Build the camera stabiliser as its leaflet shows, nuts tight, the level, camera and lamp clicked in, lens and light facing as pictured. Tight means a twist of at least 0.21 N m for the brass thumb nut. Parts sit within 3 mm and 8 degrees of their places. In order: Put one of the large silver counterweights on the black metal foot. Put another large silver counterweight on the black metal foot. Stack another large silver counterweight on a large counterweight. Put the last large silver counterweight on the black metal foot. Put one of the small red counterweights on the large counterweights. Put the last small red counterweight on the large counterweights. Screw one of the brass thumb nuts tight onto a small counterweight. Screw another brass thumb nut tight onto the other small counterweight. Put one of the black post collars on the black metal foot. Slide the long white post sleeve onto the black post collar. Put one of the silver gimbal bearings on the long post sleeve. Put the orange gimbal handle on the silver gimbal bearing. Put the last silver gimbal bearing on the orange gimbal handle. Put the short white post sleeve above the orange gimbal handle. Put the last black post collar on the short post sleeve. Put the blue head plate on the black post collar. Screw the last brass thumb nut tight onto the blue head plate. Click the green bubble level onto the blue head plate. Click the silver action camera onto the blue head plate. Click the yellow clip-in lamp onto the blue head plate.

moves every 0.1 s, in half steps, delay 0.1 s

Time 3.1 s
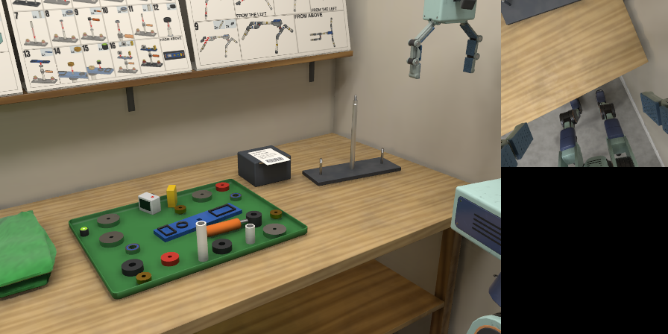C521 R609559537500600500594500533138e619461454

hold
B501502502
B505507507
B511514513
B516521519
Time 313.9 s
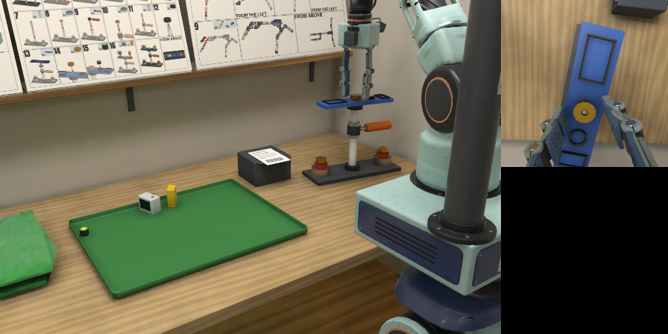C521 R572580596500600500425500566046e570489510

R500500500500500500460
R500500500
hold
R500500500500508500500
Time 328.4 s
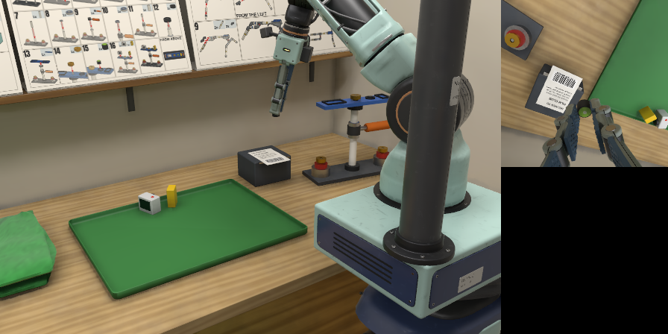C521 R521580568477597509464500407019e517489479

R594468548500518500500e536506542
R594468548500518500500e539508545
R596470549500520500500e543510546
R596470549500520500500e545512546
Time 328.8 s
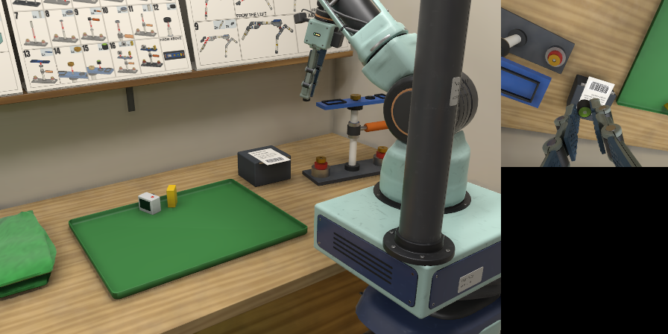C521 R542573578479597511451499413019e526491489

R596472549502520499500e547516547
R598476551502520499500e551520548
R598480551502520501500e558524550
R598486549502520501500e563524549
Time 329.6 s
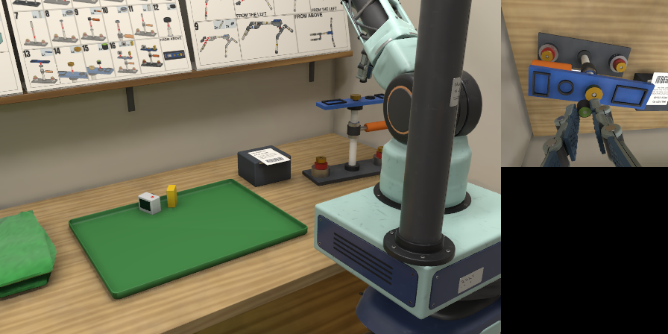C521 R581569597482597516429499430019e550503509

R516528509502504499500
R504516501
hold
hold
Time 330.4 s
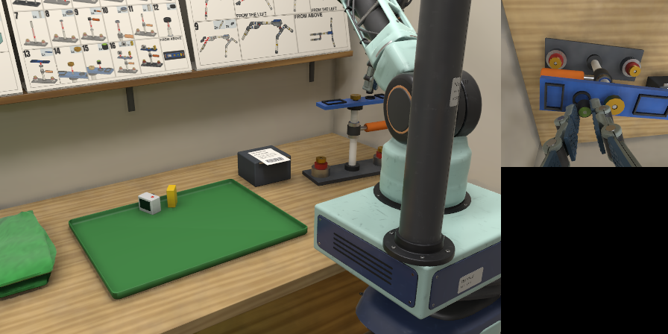C521 R584577599484598515427499431019e552507512

R501520498
R500518500501500498500
R498520501
R498526501
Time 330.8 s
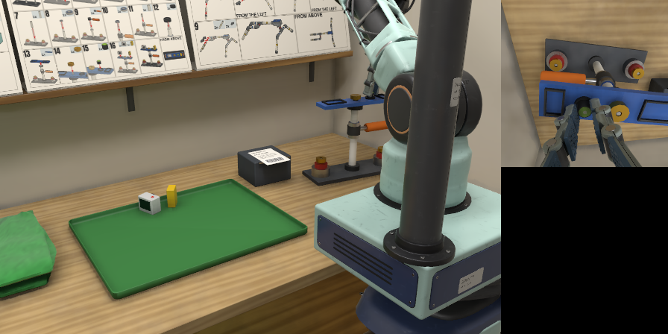C521 R584580599485597517427500431019e551507512

hold
R498524501
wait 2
R498514501
R498504499
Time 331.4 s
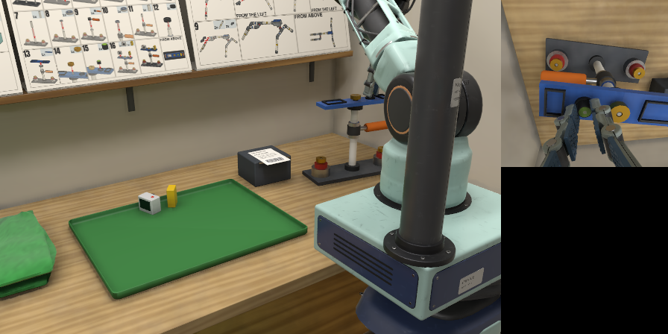C521 R584580599484597517427500431019e551507512

R498500499
R498496499
hold
hold
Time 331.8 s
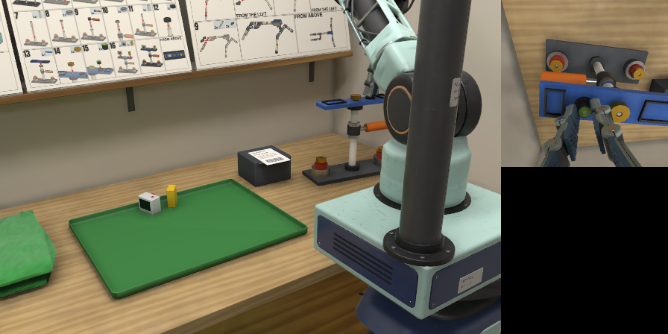C521 R584580599485598516427500431019e551507512

R498496499499500502511
hold
hold
hold
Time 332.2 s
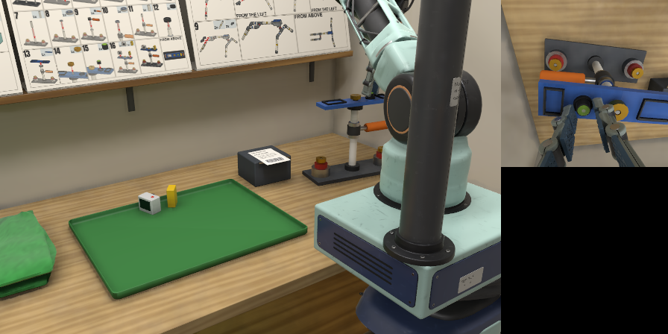C521 R584579599484598516427499431030e551507512

R502490501
R498468499500496500500
R489454495500486500500e500488492
R472452488500474500500e496486493
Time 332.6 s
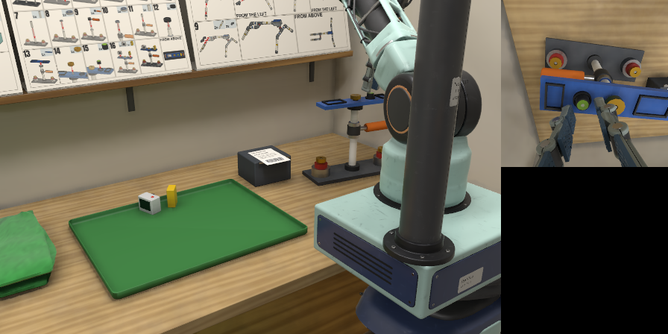C521 R583573598484598515431499428030e552505511

R453462482500460500500
R440474476500446500500
R433488472500440500500
R429498471500438500500
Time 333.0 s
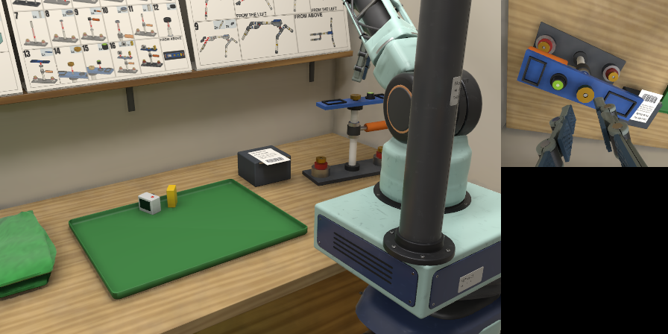C521 R571567594479597508461500408030e549501508

R428506469498438499500
R428510469498438499500
R430514469500440500500e467502490
R430518469500438500500e465504490
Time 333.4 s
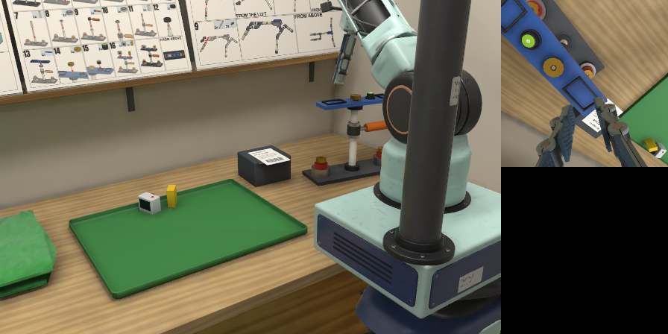C521 R556569587478598498507500400030e542500505

R430520469499438498536
R429520471499438496500
R427520471501440496500
R430522469502440499500
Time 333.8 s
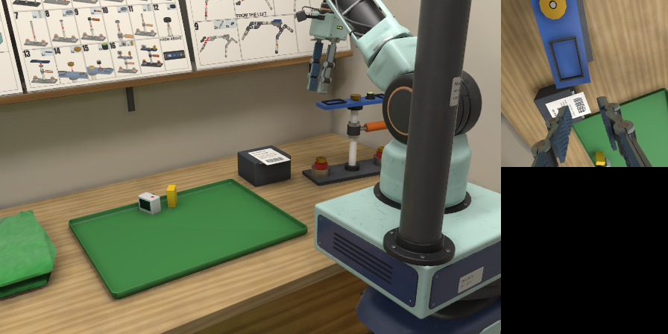C521 R540573581484598489552499414051e535500502

R430524469502438499500
R432522470501440498500
R429522471503440497500e456506481
R427524471502438499500
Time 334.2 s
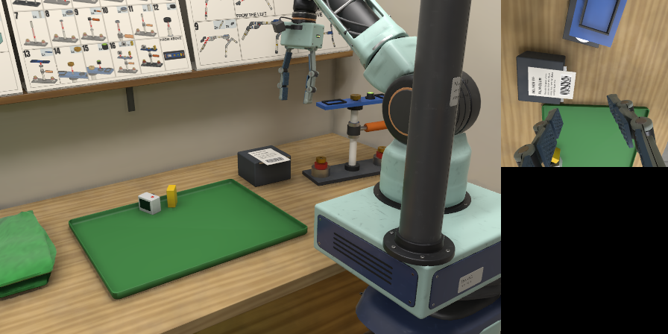C521 R525578574491599485585499447066e526500497

R430524469502438499500
R431524472504440499500
R429522471504438499500
R429522471504440499500
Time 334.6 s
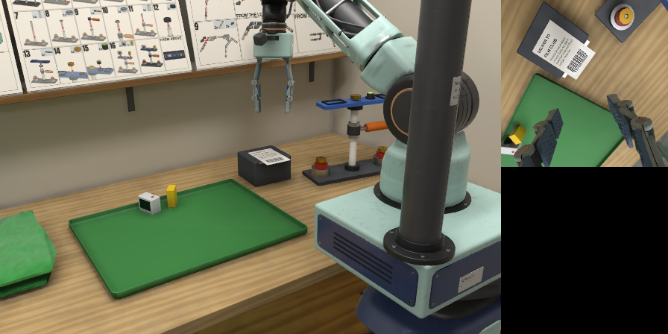C521 R509584568499599486600499491066e518500492

R429524471502440501500
R431522472502438501500
R431522472504438501500
R431522472503440503500e470504473
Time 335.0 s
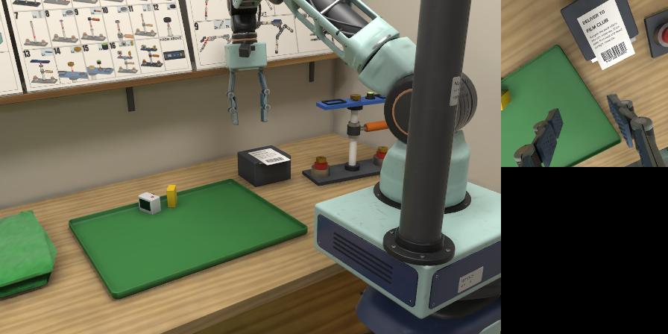C521 R494589562505599489593499537066e512501487

R432524470503440503500
R433524472503440503500
R433522472503440503500
R431522472503438503500
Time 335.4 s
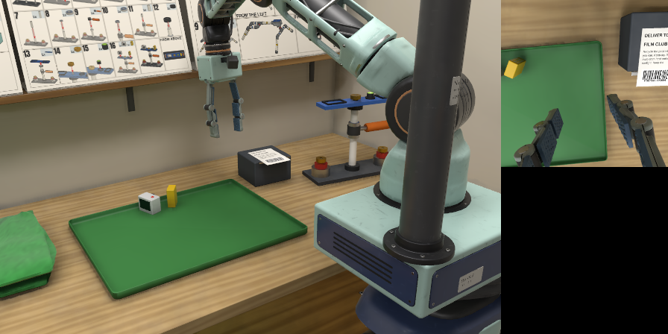C521 R479594556507600494566500575066e507502482

R431524472501438502500
R431524474501440504500
R433526474501440504500
R435528473501440504500e481516488
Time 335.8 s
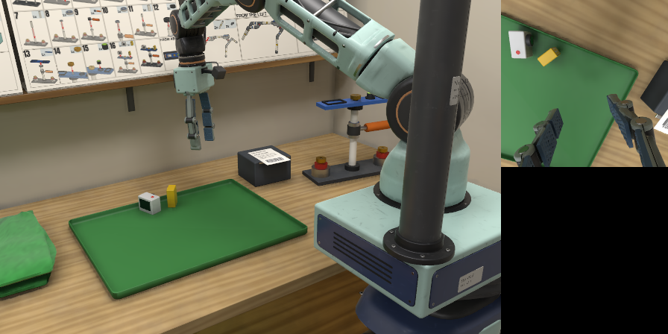C521 R464599550507600498525500597066e503505479

R433530472501438504500e481520488
R434530475501438504500e483522493
R437532473499440504500
R439534474498440506500
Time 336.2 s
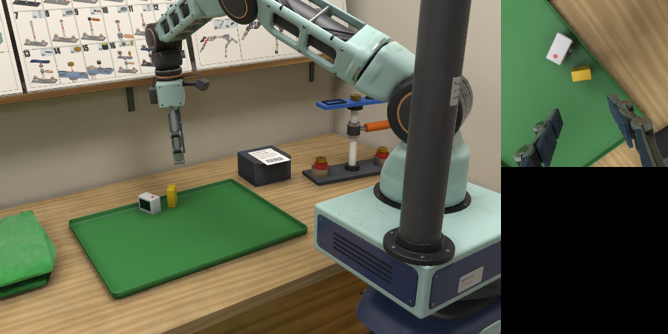C521 R450606544505600501478500598066e499510478

R442540477498440506500
R442544477499440504500
R450548479499442504500
R459550482499450504500
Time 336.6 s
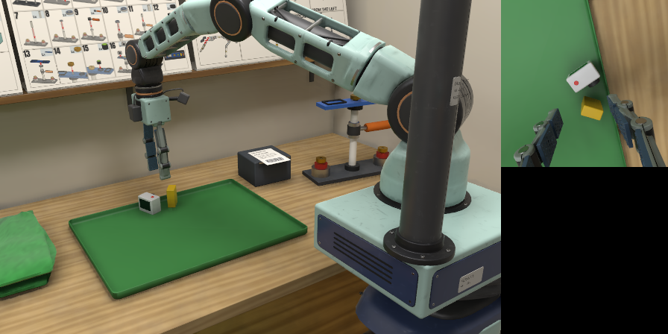C521 R437615539502600500438501578066e496519480

R474546490499460504500
R483540493499474504500
R494526498499486502500
hold
